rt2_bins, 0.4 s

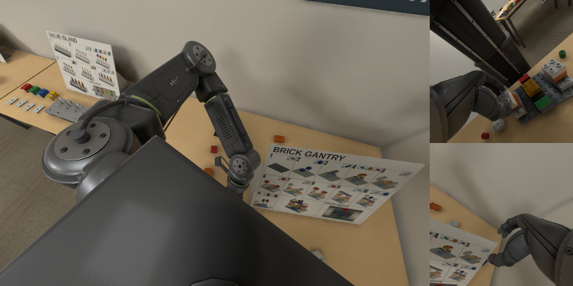R 512 -311 1126, 0 0 -100, 98 18 0, 44, tips 13 11 104, 20 67 105, 6 67 105, -8 34 55, -18 33 50. L 167 44 879, -3 0 -100, 96 28 -3, 26, tips 13 -19 104, 20 -58 105, 6 -59 105, -8 -35 48, -18 -34 43. Base. Camera 105 38 1422, 38 29 -88, 61 -79 0

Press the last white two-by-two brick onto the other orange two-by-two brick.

0 128 128 128 128 128 128 116 128 128 128 128 128 128 128 128 128 128 128 128 128 128 128 122 126 116 129 129 124 219 128 128 128 128 128 128 128 128 128 128 128 128 128 128 128 128 128 128
